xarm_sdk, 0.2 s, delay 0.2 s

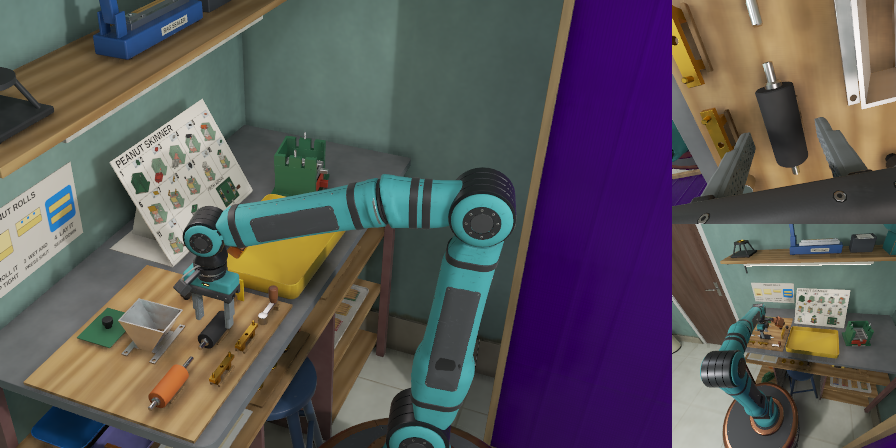R 117 464 61, 0 0 -100, 33 94 0, 62. Base. Camera -1182 163 1146, 84 3 -54, 5 -100 2
arm.set_servo_cartesian([117.3, 463.6, 61.4, -180.0, 0.0, 160.8])
arm.set_gripper_position(479)
base.move(0.0, 0.0, 0.0)

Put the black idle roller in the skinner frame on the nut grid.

arm.set_servo_cartesian([117.5, 464.1, 34.6, -180.0, 0.0, 160.8])
base.move(0.2, -0.1, 0.0)
